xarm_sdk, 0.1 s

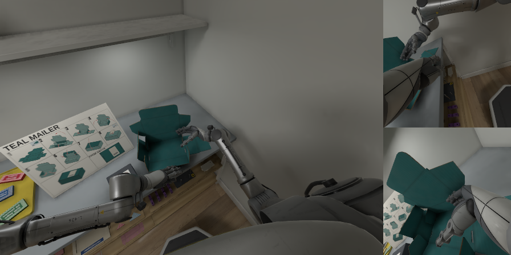R 607 -121 103, 0 97 -26, 98 -5 -20, 101, tips 9 -6 134, 25 108 136, 9 112 135, -3 108 131. L 381 22 38, -11 -10 -99, -49 87 -3, 39, tips 30 -105 101, 29 -155 104, 5 -166 110, -19 -157 105. Base. Head -19 48. Camera 123 -24 722, 64 -22 -74, -32 -95 0
right.set_servo_cartesian([607.1, -120.6, 103.4, -141.6, -70.9, 50.1])
right.set_gripper_position(825)
right.move_thumb(9.2, -6.4, 134.1)
right.move_index(24.6, 108.4, 135.5)
right.move_middle(8.7, 112.4, 134.5)
right.move_ring(-3.2, 108.1, 130.9)
left.set_servo_cartesian([381.1, 21.7, 38.5, -178.3, -8.4, -150.8])
left.set_gripper_position(321)
left.move_thumb(30.4, -104.7, 101.1)
left.move_index(28.6, -154.6, 104.1)
left.move_middle(4.8, -165.5, 110.0)
left.move_ring(-18.8, -156.8, 104.8)
base.move(0.0, 0.0, 0.0)
head.move(-18.7, 47.6)

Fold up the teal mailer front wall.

right.set_servo_cartesian([606.1, -120.2, 89.3, -130.5, -69.0, 40.2])
right.set_gripper_position(810)
right.move_thumb(9.3, -6.5, 134.2)
right.move_middle(6.3, 108.7, 134.5)
right.move_ring(-28.2, 115.6, 129.4)
left.set_servo_cartesian([380.5, 6.0, 4.5, -175.2, -8.8, -151.2])
left.set_gripper_position(318)
left.move_index(28.6, -155.0, 103.8)
left.move_middle(4.7, -164.8, 110.5)
